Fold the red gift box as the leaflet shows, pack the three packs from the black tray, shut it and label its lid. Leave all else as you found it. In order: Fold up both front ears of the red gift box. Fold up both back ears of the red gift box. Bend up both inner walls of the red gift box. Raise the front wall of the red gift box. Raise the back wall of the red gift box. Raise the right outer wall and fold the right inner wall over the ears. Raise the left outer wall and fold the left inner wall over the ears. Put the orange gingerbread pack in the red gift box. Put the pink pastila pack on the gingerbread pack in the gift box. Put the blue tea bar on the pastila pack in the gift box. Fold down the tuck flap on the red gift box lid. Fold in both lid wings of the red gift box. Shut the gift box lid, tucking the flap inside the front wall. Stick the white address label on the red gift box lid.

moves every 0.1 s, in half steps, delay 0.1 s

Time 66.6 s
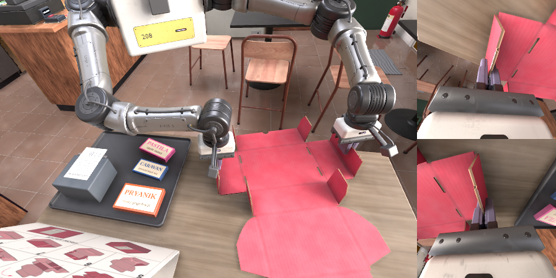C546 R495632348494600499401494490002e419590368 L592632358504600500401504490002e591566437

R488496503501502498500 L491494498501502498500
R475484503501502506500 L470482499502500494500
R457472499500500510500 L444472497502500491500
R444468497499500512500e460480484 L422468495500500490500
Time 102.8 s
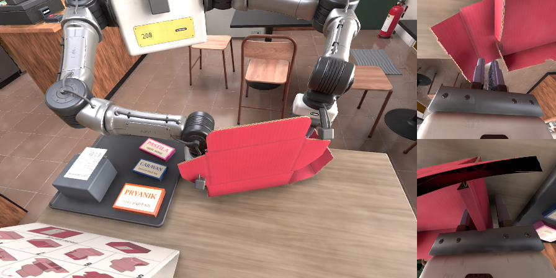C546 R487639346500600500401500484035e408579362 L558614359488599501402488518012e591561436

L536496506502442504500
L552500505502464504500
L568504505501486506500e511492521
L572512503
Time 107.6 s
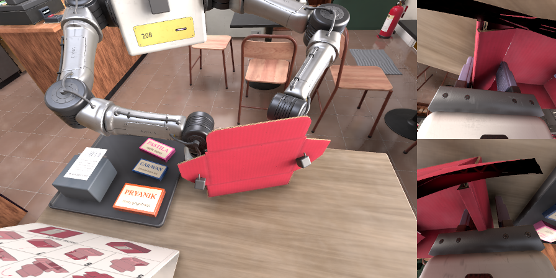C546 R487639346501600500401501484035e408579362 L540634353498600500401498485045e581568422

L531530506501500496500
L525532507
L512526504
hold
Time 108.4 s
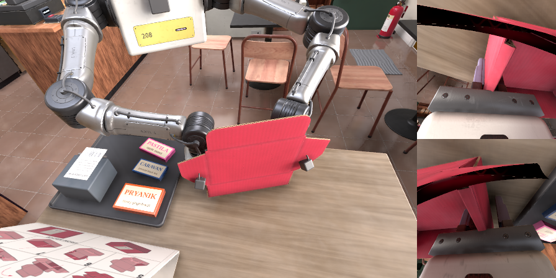C546 R487639346501600500401501484035e408579362 L543638354500600500401500485010e581569423

L502530504
L502538504502498501497
L502544504
L502546504
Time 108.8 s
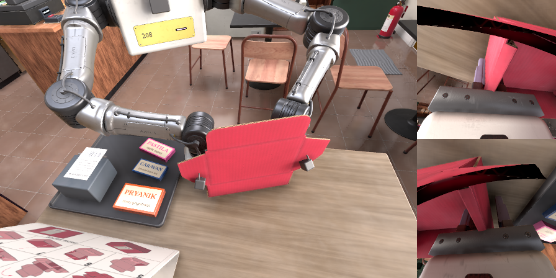C546 R487639346501600500401501484035e408579362 L544638354501600500401501485009e581569423

hold
hold
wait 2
L502544504501498498526
L502544504502498497500
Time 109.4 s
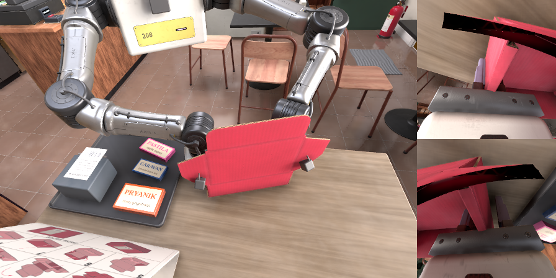C546 R487639346501600500401501484035e408579362 L544638354500600500401500485009e581570423

R497500500500500500500 L497502500500500500500
hold
R499502502
L499506502500500500485
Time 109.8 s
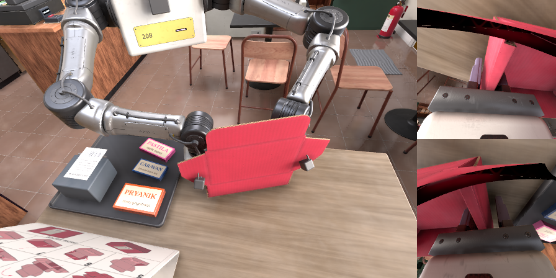C546 R487639345501600500401502484035e407579361 L543638354500600500401500486025e581570423

hold
hold
hold
R499510502 L500506503500498500500
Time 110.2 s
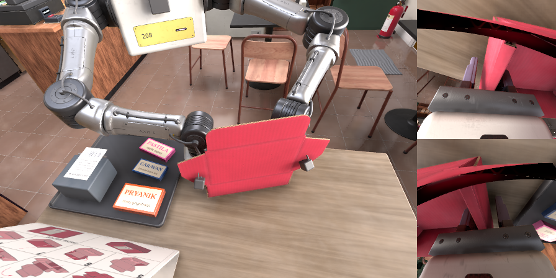C546 R487639345501600500401501484035e407579361 L543638354500600500401500486027e581570423

R499514502 L502508504
R499518502
R499520502 L501508506
hold
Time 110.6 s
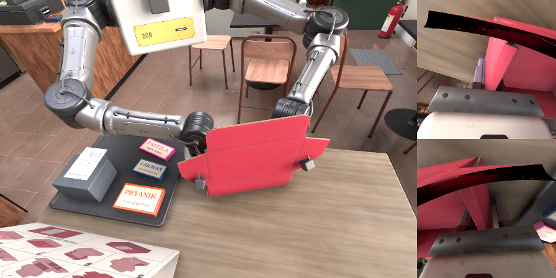C546 R487639346502600500401502484035e408579362 L544638354500600500401500485010e581570423

hold
L501514506
R496520502 L501520506
L501526506
L501532506
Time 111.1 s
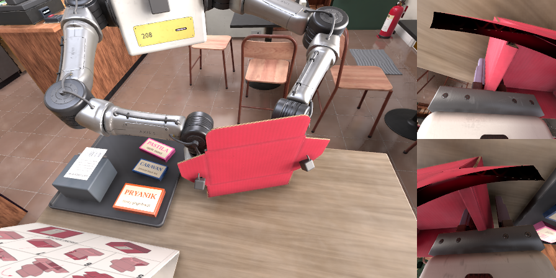C546 R487639346502600500401502484035e407579362 L544638354500600500401500485010e581570423

L501536506
L501540506
hold
hold
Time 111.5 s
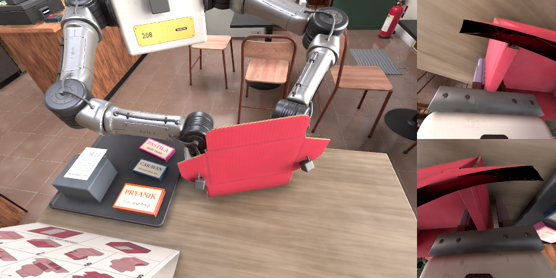C546 R487639346502600500401502484035e407579362 L544639354500600499401500485010e581571423

hold
hold
hold
L501538506501498498525
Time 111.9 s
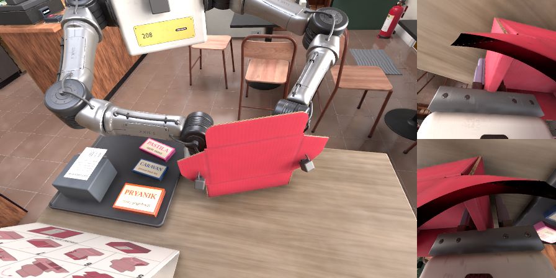C546 R487639346502600500401502484035e407579362 L544639354500600499401500485010e581571423

L499538507502498497500
hold
L499540507
L499540507502498497500
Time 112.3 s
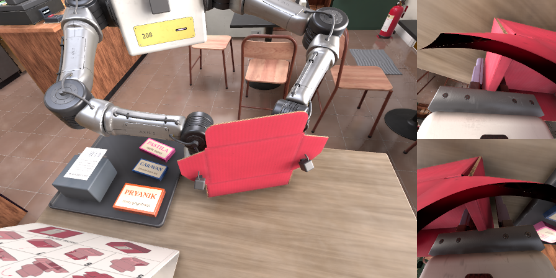C546 R487639346502600500401502484035e407579362 L544639354501600499401501485020e581571423

L499542507504498495500
L499542507505498494500
hold
hold
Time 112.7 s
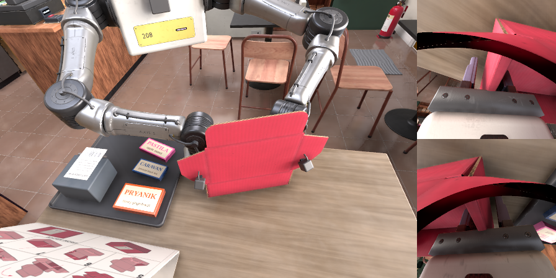C546 R487639346502600500401502484035e407579362 L544639354504600499401504485035e581570423

R496502502499500504540 L497514508502498504500
R497482500499502504540 L499486507501498508500
R499452502499502504540 L501454508502498507500e514474511
R499426504500500503540 L503424505e517458511
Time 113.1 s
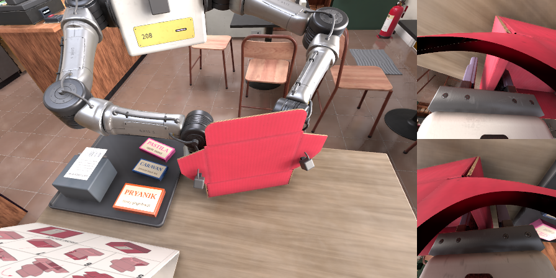C546 R486635346500600500401500485037e407577361 L544635355500600500401500485035e582569424

R494418501500500500540 L506412502e517454511
R483428499500496500540 L508418506500500503500
R462448503506480502536 L513424515498500516500
R448466505512464504500 L522428520496500528500
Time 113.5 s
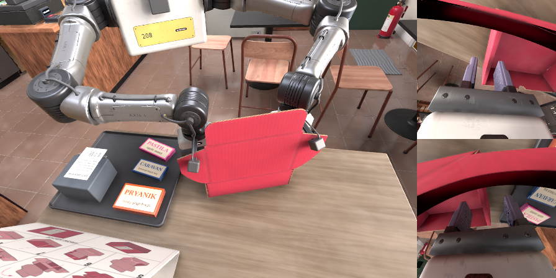C546 R484621346500600500402500482070e405571359 L545619356498600500401498484035e585562426

R437482499513456505500e449480493 L529432518494500533500
R429492493513452505500 L525434510496496535500
R425506479508448503500 L515440497508478529500
R426516465503444502500 L506442482521458524500
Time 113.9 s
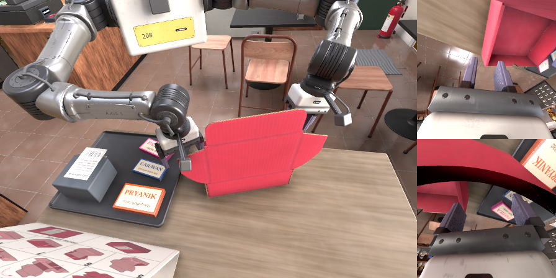C546 R469617345495599508416500446092e391566357 L551603359473596498406473478035e592558436

R426524455502442501500 L499444469530448521500e485478470
R427528450500442500500 L498446463531446519500
R427530450500440500500 L497446462529446518500
R426532452500440500500 L496448463529446518500
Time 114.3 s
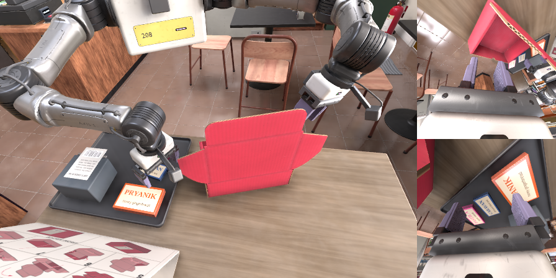C546 R455622336492599506441500419092e383566358 L551592353460592504424469443035e589554431

R427530450500442500500 L496446463528446519500
R432528454500446500500 L497446462530446521500
R457518471499464502500 L497446462530446521500
R483508489 L497446462529446518500
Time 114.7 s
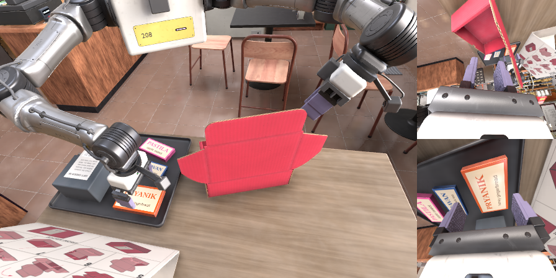C546 R439628326489599502479500402092e372567360 L550579344444583504462478410035e584551423

R503500500500498500500e501492498 L497446462529446518500e483476476
R503500500 L497444462528446519500e485472480
R500500500 L497444462528446519500
L496450466526450518500
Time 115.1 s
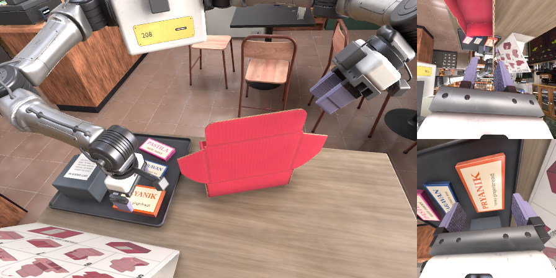C546 R440628326489599502480500402092e373566360 L549568337434575497497494400035e581547419

L497470478519468512500
L499488492
hold
hold
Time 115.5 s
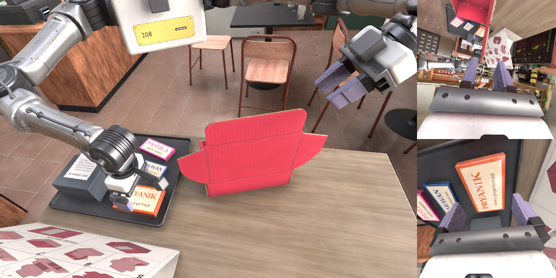C546 R439628326489599502480500402092e373566360 L549563333430571492516505401035e579544417

hold
hold
R501500498
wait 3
R500522500
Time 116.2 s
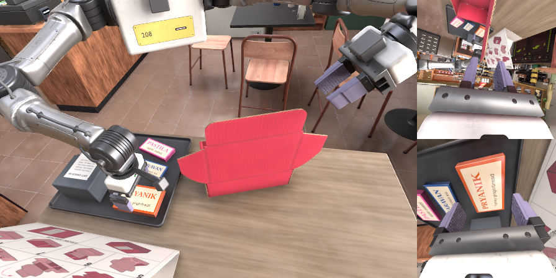C546 R440628326489599502480500402092e373566360 L549563333430571492516505401035e579544417

R500542500
R499548502
R500536500
R500532500
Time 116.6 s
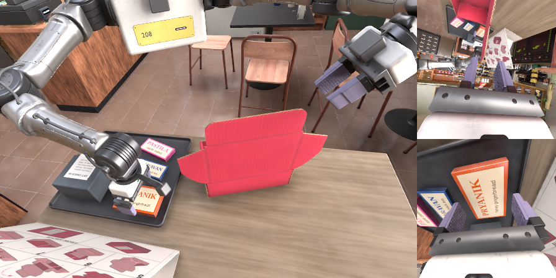C546 R440634326489599502480500402092e374569361 L549563333430571492516505401035e579544417

R500528500
R500518500
hold
hold
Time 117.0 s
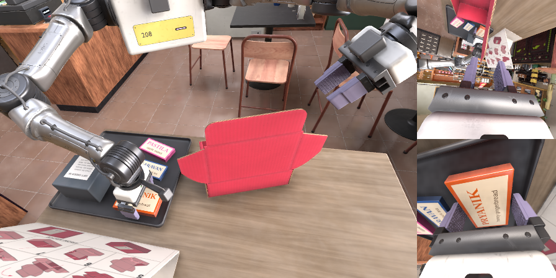C546 R440640326489599502480500402092e375572361 L549563333430571492516505401035e579544417

hold
R500500500500500500497
R500500500500500500496
hold
hold
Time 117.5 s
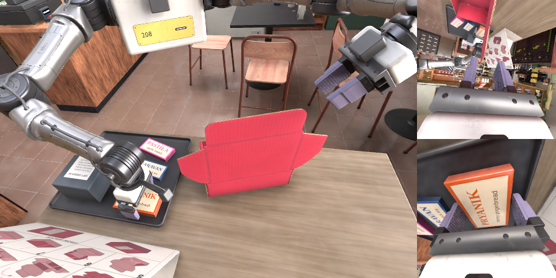C546 R440640326489599502480500402088e375572361 L549563333430571492516505401035e579544417

R500500500500500500497
hold
R500500500500500500497
hold
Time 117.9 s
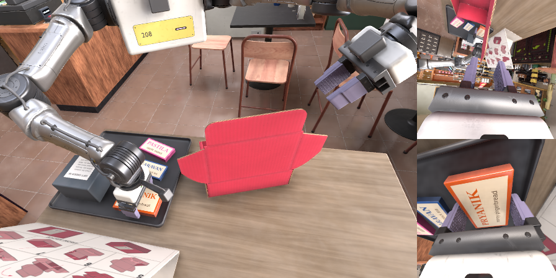C546 R440640326489599502480500402082e375572361 L549563333430571492516505401035e579544417

R500500500500500500497
hold
R500500500500500500497
hold
R500490500
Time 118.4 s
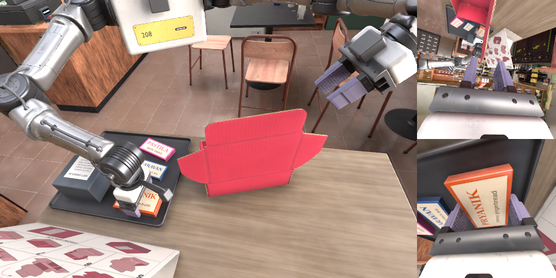C546 R440640326489599502480500402078e375572361 L549563333430571492516505401035e579544417

R500472500
R510448500
R526428503
R545426515500494500500
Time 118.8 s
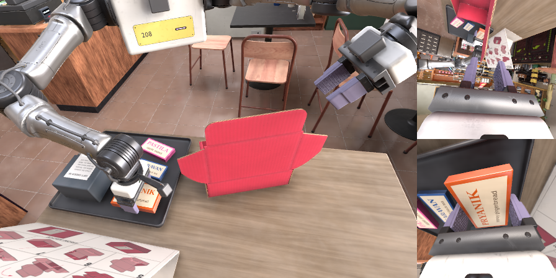C546 R441633326489599502480500402078e374570361 L549563333430571492516505401035e579544417

R557440532500480500500e531468486
R564458548500470500500e537478488
R568466556500468500500e543486491
R574470558500468500500e549488493
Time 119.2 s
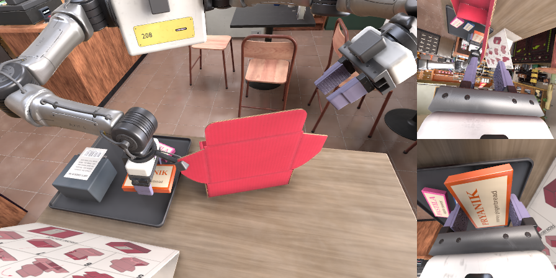C546 R453621333489599500495500400078e380564358 L549563333430571492516505401035e579545417

R579474554500468500500e559488493
R588480546500474500500e575494495
R603488537e594500500
R613492528e610498505
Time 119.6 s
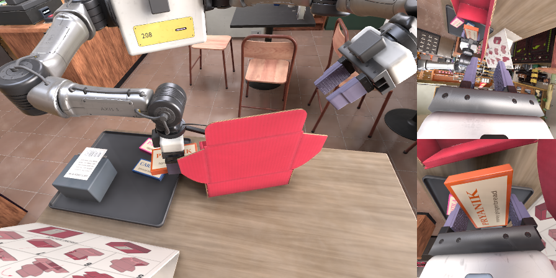C546 R470616344489599498515500401078e393562357 L549563333430571492516505401035e579545417

R622498522e619500514
R623502518e624504523
R616506517e618506531
R600518515e604512536
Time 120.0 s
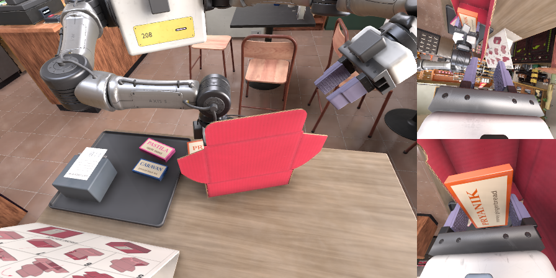C546 R496616349489599498515500401078e417562360 L549563333430571492516505401035e579544417

R578534510e584518535
R551550507e558526530
R526562503e533532523
R508570499e516536518
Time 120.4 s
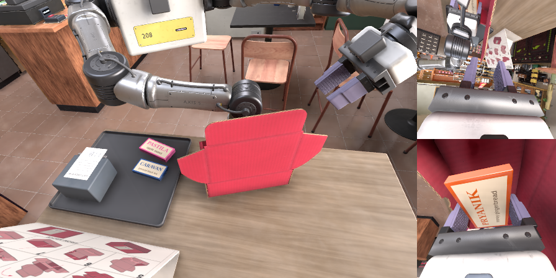C546 R511626351489599498515500401078e437568368 L549563333430571492516505401035e579544417

R501572498e510540516
R498562499e506534512
R497546500e504522508
R498526499
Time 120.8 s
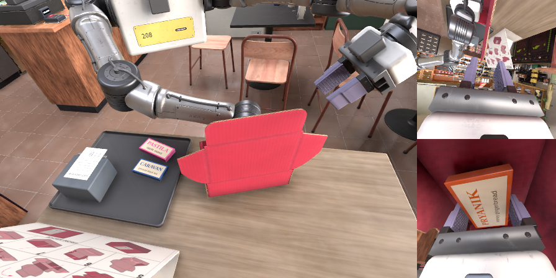C546 R511638351489599498515500401078e439574370 L549563333430571492516505401035e579545417

hold
R501502498500500500496
R500502500500500500509
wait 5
R500504500500500500510
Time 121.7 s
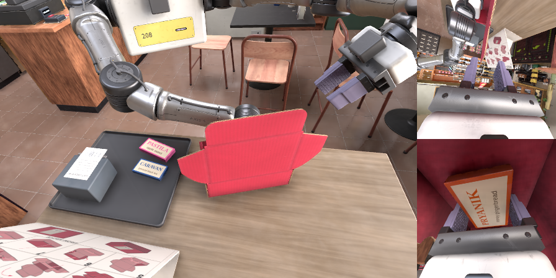C546 R511640351489599498515500401079e439575371 L549563333430571492516505401035e579545417

hold
R500500500
hold
hold
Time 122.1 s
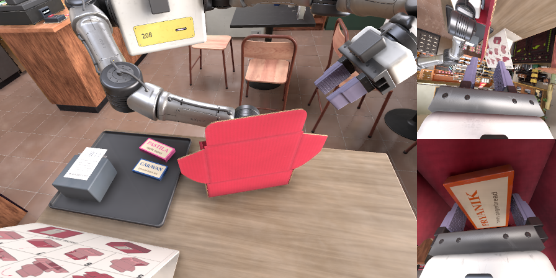C546 R511641351489599498515500401089e439575371 L549563333430571492516505401035e579545417

hold
R500482500
R500450500
R497424498
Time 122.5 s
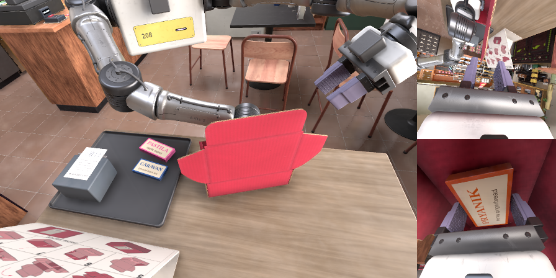C546 R511636351489599498515500401089e438573370 L549563333430571492516505401035e579545417

R495418496
R482428496
R467438497
R445456492e441470469
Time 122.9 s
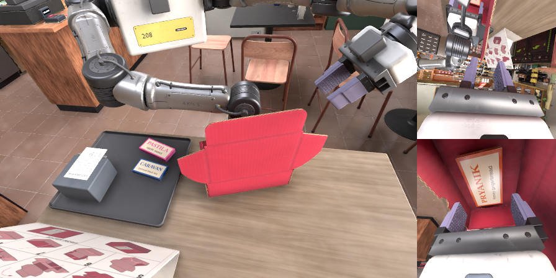C546 R509622350489599498515500401089e435567367 L549563333430571492516505401035e579545417

R424474486
R408488484
R401496483
R397500488
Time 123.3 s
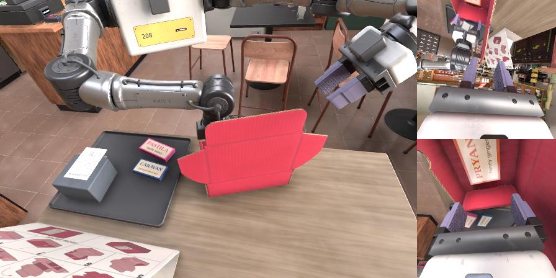C546 R492617348489599498515500401089e419563360 L549563333430571492516505401035e579545417

R400504495
R407508508500510500500
R415516530500528500500e414508499
R423522549502540501500e424512504
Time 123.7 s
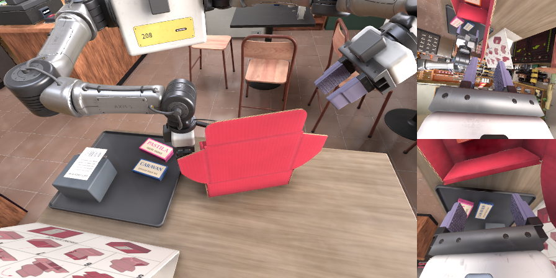C546 R472618348490599498510499401089e398563357 L549563333430571492516505401035e579545417

R428526560502546501500e428516507
R429526564500546500500
R431526565500546500500
R433526567502546501500
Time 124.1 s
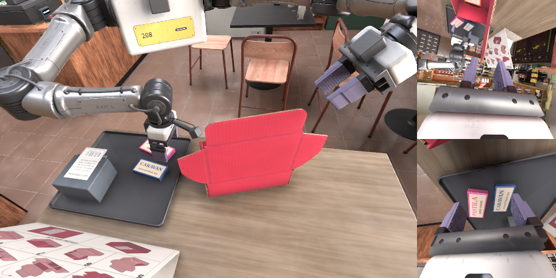C546 R456623361490599502478499403089e382567358 L549563333430571492516505401035e579544417

R433526567502546501500
R446520552502536501500
R473512525
R496502505501504498500
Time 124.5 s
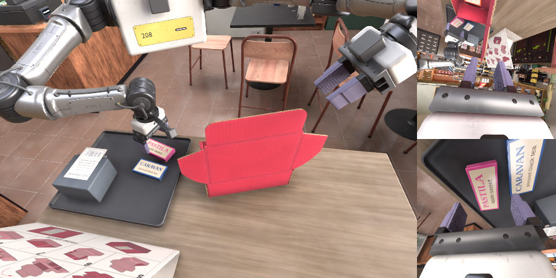C546 R444627373490599505451500413089e368572363 L549563333430571492516505401035e579544417

hold
hold
R498512499499500502497
R501524496499500502496
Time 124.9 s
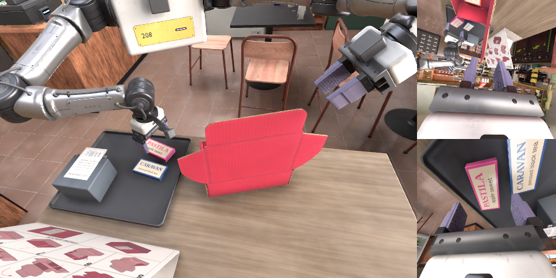C546 R444628373491599505450500413089e367572363 L549563333430571492516505401035e579544417

R502530494500502500500
R502528494
R500528497
R501530498500500500497
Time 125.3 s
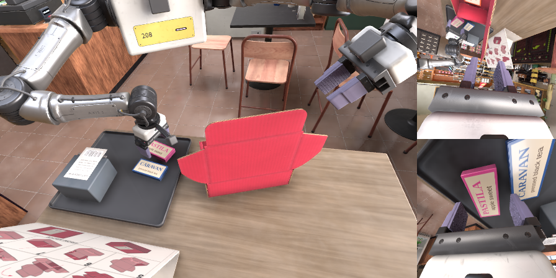C546 R444634372491599505450500414085e368576364 L549563333430571492516505401035e579544417

R500530500
R500528500500500500497
R500518500
R500518503503500500497
